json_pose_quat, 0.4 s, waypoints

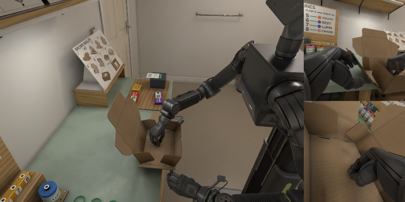R 469 -8 863, -3 15 -99, 68 72 8, 0, tips 11 35 100, 19 40 105, 2 39 103, -10 40 101, -23 44 92. L 374 202 928, 43 -77 -48, -86 -18 -47, 37, tips 13 -14 104, 17 -64 105, 3 -65 105, -11 -66 103, -23 -67 92. Base. Camera 405 683 1599, 11 -82 -56, -99 -13 -1
{"right": {"position": [0.469, -0.008, 0.863], "rotation": [0.042, -0.366, -0.928, -0.062], "gripper": 0.000, "thumb": [0.011, 0.035, 0.100], "index": [0.019, 0.040, 0.105], "middle": [0.002, 0.039, 0.103], "ring": [-0.010, 0.040, 0.101], "little": [-0.023, 0.044, 0.092]}, "left": {"position": [0.374, 0.202, 0.928], "rotation": [0.125, 0.589, -0.627, 0.494], "gripper": 0.037, "thumb": [0.013, -0.014, 0.104], "index": [0.017, -0.064, 0.105], "middle": [0.003, -0.065, 0.105], "ring": [-0.011, -0.066, 0.103], "little": [-0.023, -0.067, 0.092]}, "base": [0.000, 0.000, 0.000]}

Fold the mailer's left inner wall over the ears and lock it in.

{"right": {"position": [0.467, -0.010, 0.853], "rotation": [0.052, -0.371, -0.925, -0.061], "thumb": [0.010, 0.036, 0.100], "index": [0.019, 0.039, 0.104], "middle": [0.001, 0.044, 0.107], "ring": [-0.010, 0.042, 0.102], "little": [-0.023, 0.045, 0.092]}, "left": {"position": [0.361, 0.204, 0.926], "rotation": [0.224, 0.642, -0.517, 0.519], "index": [0.017, -0.063, 0.105], "ring": [-0.011, -0.065, 0.103]}, "base": [0.000, 0.001, -0.001]}
